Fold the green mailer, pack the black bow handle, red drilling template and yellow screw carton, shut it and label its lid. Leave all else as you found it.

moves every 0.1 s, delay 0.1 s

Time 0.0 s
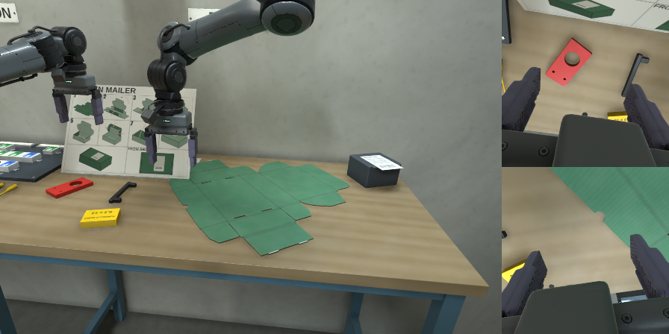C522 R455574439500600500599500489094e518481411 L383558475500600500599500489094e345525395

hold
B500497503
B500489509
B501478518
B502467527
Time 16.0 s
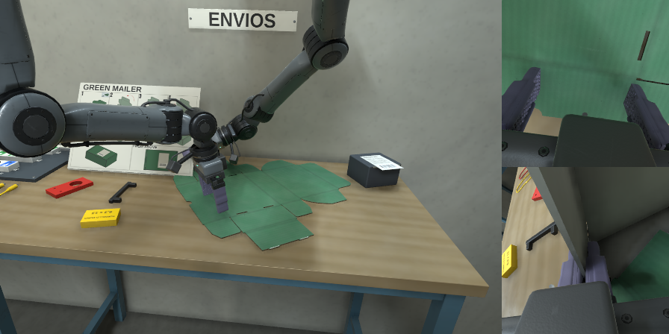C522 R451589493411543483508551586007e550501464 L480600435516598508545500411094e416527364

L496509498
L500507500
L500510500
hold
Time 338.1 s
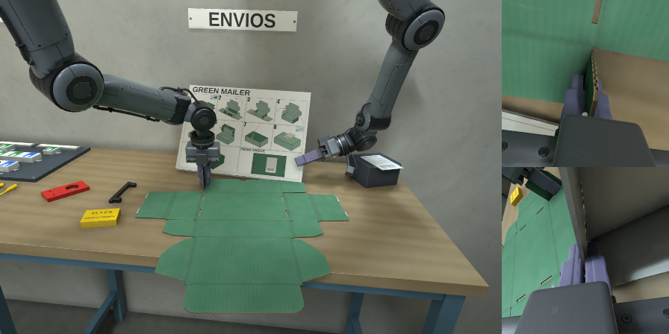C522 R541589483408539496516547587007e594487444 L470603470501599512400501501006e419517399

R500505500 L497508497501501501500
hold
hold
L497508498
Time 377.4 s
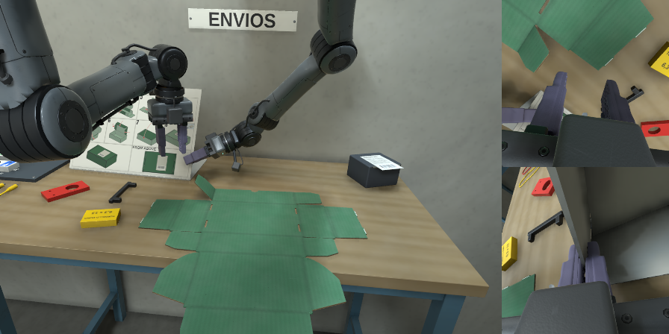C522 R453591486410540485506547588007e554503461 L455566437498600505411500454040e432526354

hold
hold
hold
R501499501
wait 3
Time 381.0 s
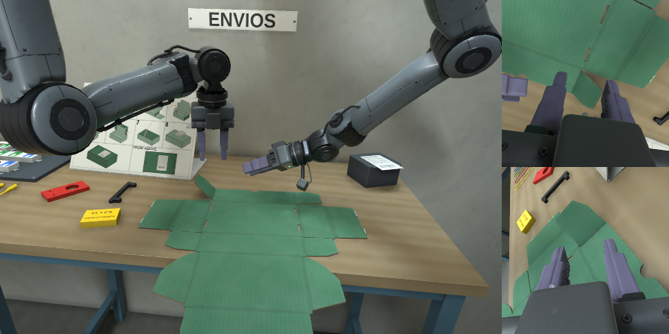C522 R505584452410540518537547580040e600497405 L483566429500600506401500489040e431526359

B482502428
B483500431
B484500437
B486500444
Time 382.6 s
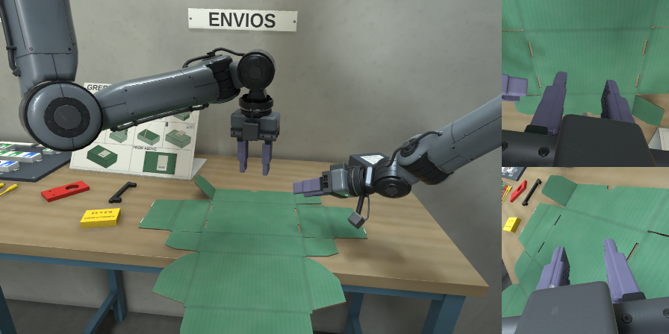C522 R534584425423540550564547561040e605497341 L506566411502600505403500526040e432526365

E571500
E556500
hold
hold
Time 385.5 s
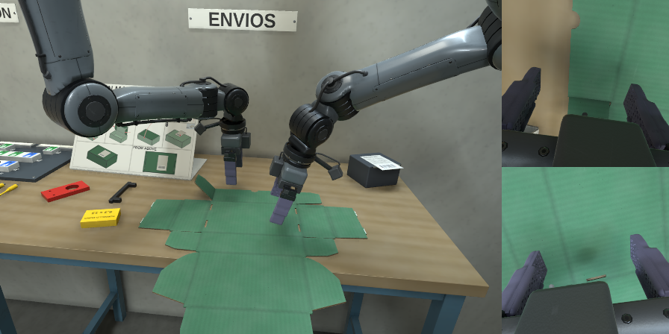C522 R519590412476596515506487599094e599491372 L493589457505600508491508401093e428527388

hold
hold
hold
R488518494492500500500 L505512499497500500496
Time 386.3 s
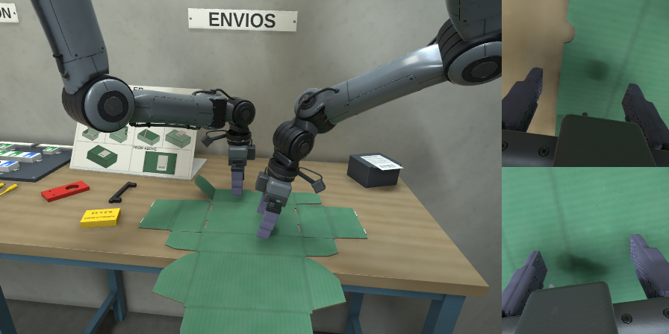C522 R511602411474597501504500600094e588497379 L497599455500600498495498400089e435526392

R501511500 L503514496
L500508493
R500508500 L502503492
R499508502 L502501491
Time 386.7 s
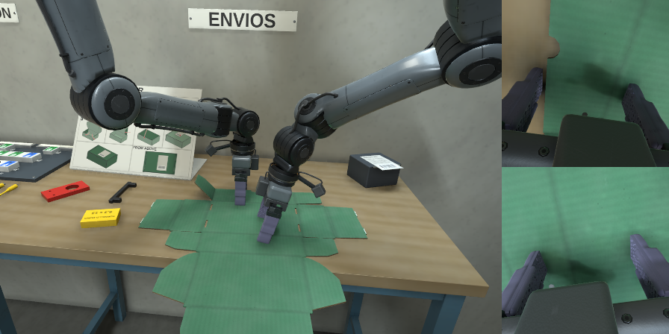C522 R512603411474597501504500600094e587498378 L499604452500600497496497400090e437525394

R498508504 L502501491
L502501491
L502501492498501499500
hold
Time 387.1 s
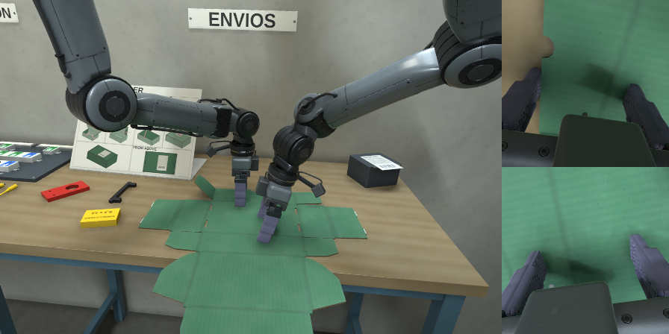C522 R512603411474597501504500600093e587499379 L499604451500600498496498400092e435526393

hold
L502499491
L502495491
L502491490
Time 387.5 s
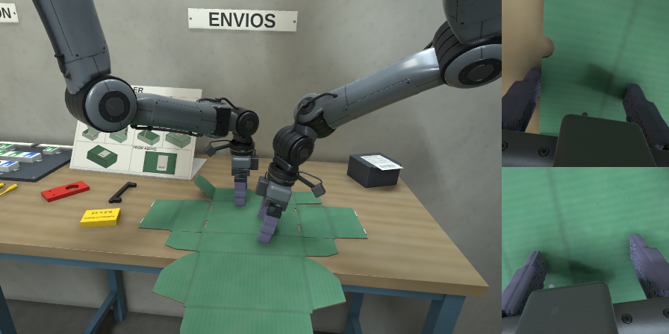C522 R512603411475597501504500600093e587499379 L499603451500600498495498400092e435526392

L503489489
L503487488
L504486486
L504486485
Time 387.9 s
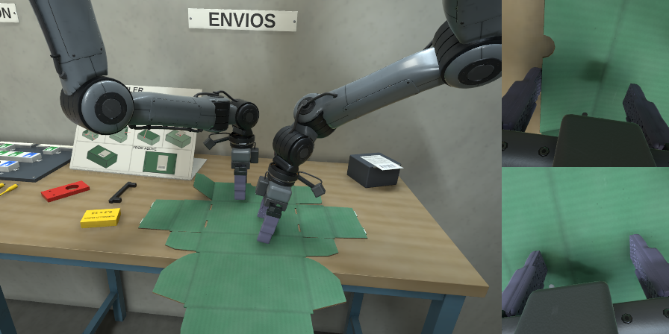C522 R512603411475597501504500600093e587499379 L498597450500600498496498400092e435526390

L504490487
L499502501
L495514515
R499509502 L494520516
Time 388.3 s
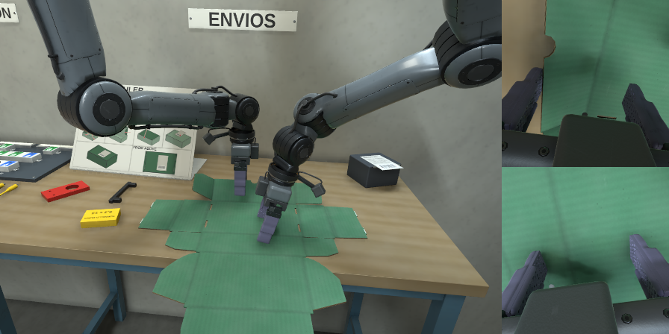C522 R512603411475597501504500600093e587499379 L498596449500600497495497400090e435526388

R500510500 L496519510
R500510499 L498516503
L499510499
L500502494
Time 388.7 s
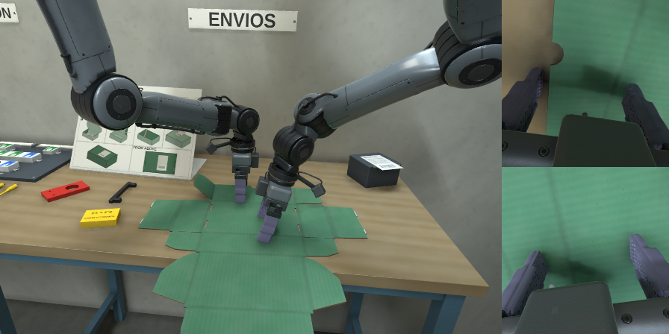C522 R512603411474597501504500600093e587499379 L499603453500600496495496400089e437525394

L502494490
L503483489
L504474487
L507471479499500496500
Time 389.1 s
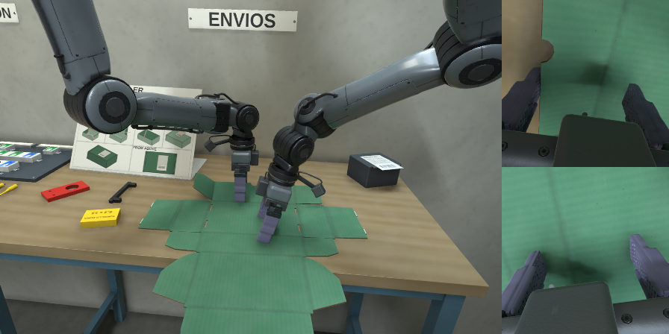C522 R512603411474597501504500600093e587499378 L498598449500600496495496400090e436526390

L506472473499500493500
L493485469499500494500
L479498469499500495500
L470507471499500497500
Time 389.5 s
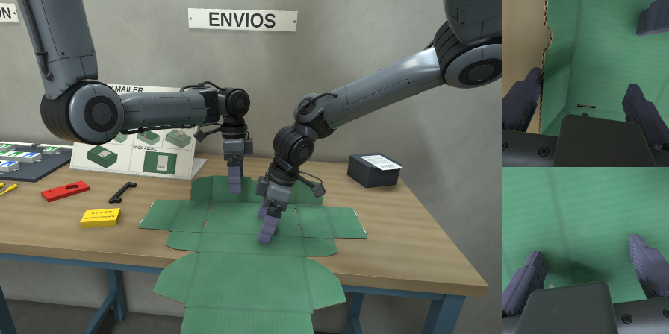C522 R512603411474597501504500600093e587499378 L494589440508599493495493400090e435527376

L469511475499500498500
R500510499500501500500 L472512481
L479510486499499499500
L483510488
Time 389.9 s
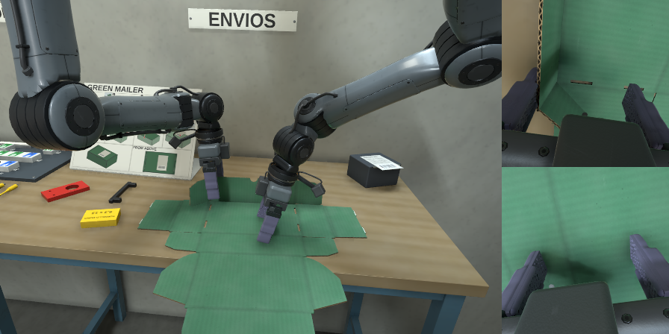C522 R512603411474597501504500600093e587499379 L482592437512599493494494400090e431526364

hold
hold
hold
L495505498497499501460
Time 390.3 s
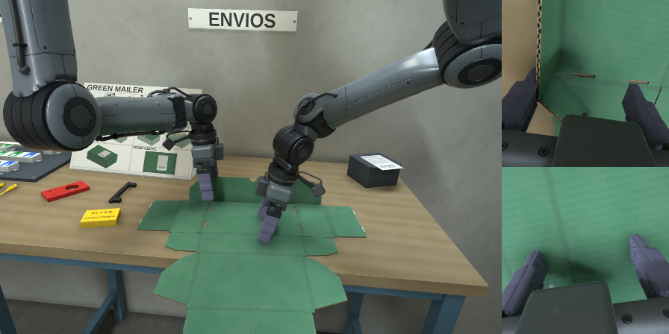C522 R512603411474597501504500600094e587499379 L479593437513599493494494400090e431526362

L493504503497499501460
L492503506497499501460
L494502508
L495501508499500501460
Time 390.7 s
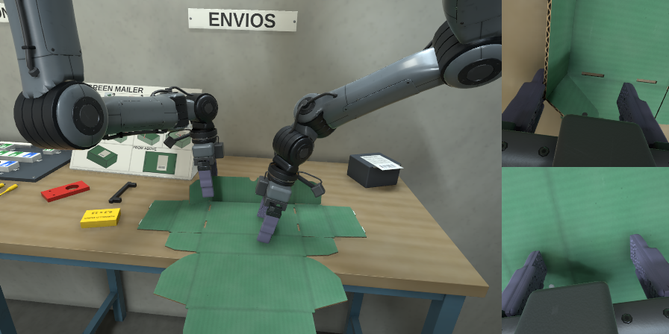C522 R512603411474597501504500600094e587499379 L478593441511599492495493400070e432526366

L495500509500500501460
L495499510500500501460
L495498510500500501466
L497499506
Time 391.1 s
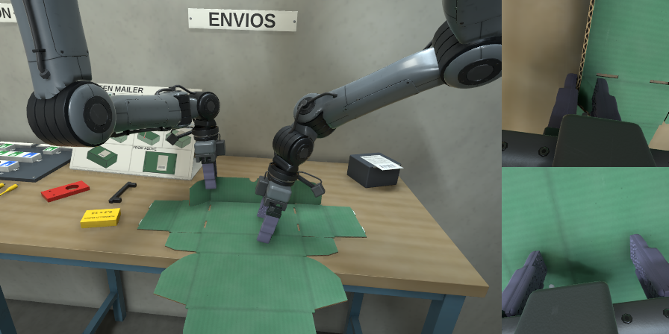C522 R512603411474597501504500600094e587499379 L479593446510599492495493400013e434527370

hold
hold
hold
hold
L499500499508501503500
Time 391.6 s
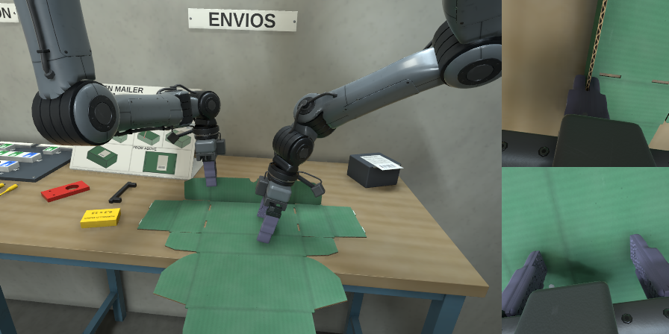C522 R512603411474597501504500600094e587499379 L479593447510599491496492400003e435527372

L500499497515501505500
L500500494518500506500
L501500494518501506500e428491486
L502500494518501506500
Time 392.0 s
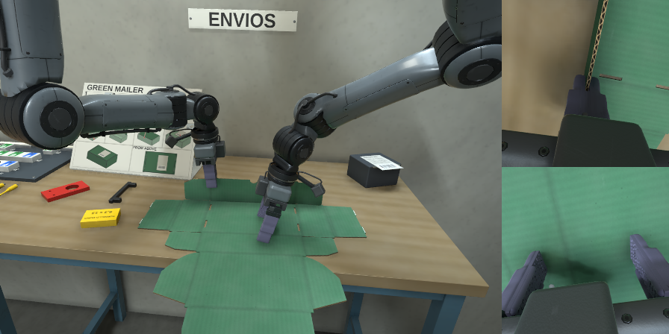C522 R512603411474597501505500600094e587499379 L479592445510599509496509401003e417526371

L503501493518501506500
L503502492518501505500e441481530
L503503492517501505500e466487530
L502504492517501505500e487494527
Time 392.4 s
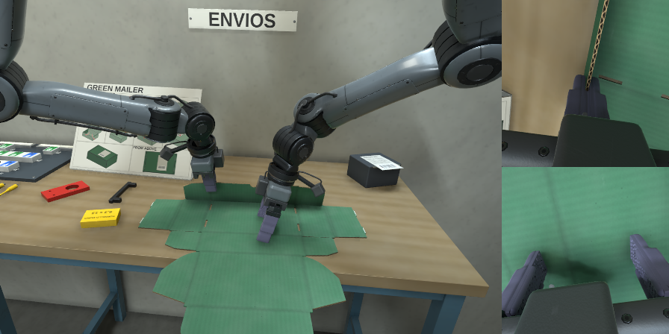C522 R512603411475597501505500600094e587499379 L479593442512592537496537407002e392519388

L502505492517501505500e502500521
L502505492516501506500e513505512
R500500499500500500500 L499499501494500498500e497499494
hold
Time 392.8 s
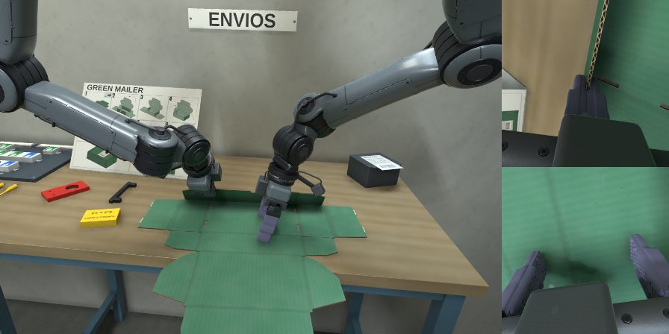C522 R512603411475597501505500600094e587499379 L478595439513578561496562421002e394519397

hold
hold
hold
R499503500 L500502499504500502500
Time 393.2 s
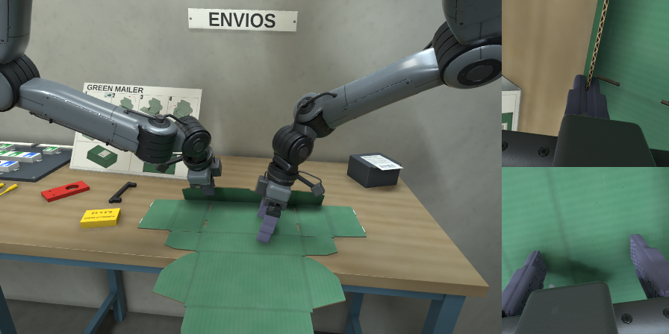C522 R512603411475597501505500600094e587499379 L478594440513585550496551414002e391517396

R499505500 L500504497510500504500
L501505496514500505500
L501506495515500505500
R500505499 L502507495516500506500
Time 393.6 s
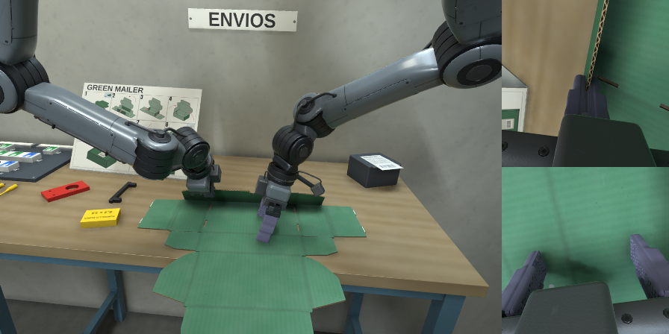C522 R512603411475597501505500600094e586499379 L478595439513577562497563422002e395519397

L502507495516500506500
L501507496514500505500
L501507496513499504500e525508485
L501507496509499503500e520506486
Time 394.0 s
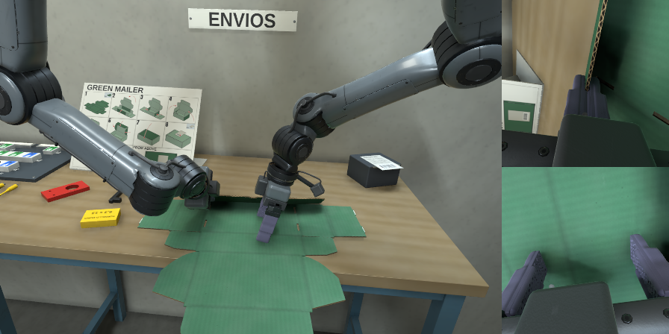C522 R512603411475597501505500600094e586499379 L478596437514559579497580440003e403523391

L501507496502499501500
L500505498493499497500
L500502500486499494500
L499499502484499493500
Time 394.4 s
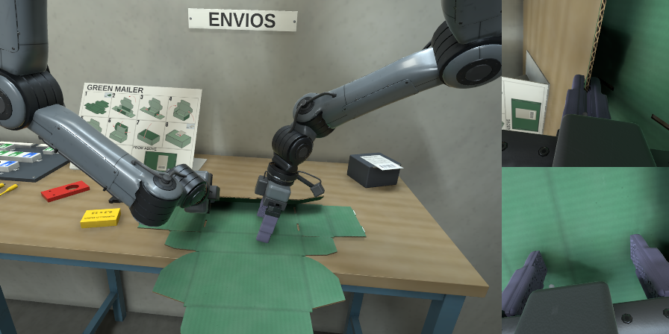C522 R512603411475597501505500600094e586499379 L478597437514557581496582442004e403523388

L499497504484499493500
L499497505484500494500
L499497506484500494500
L499497506483500494500
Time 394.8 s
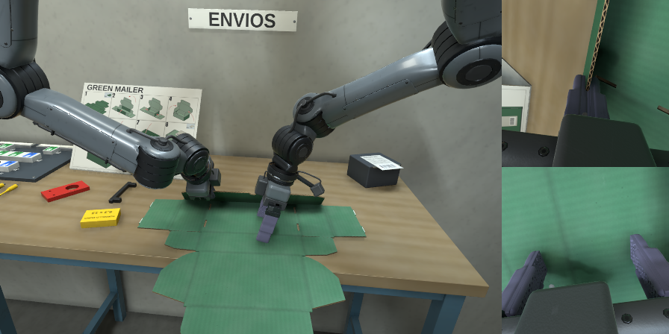C522 R512603411475597501505500600094e586499379 L478595439513577562497563422002e395520394

L499497507484501494500
L500497507484501494500
L500497508484500494500
L499498508485500495500
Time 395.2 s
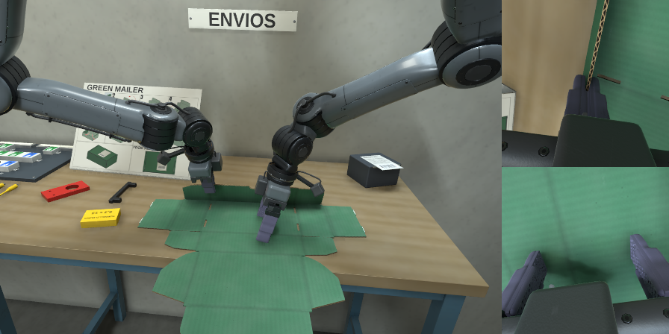C522 R512603412475597501506500600094e586499379 L478593442512592537496538408002e391519388

L498498508485500495500
L497499508484499495500
L498500507485499495500
L499500504491500497500
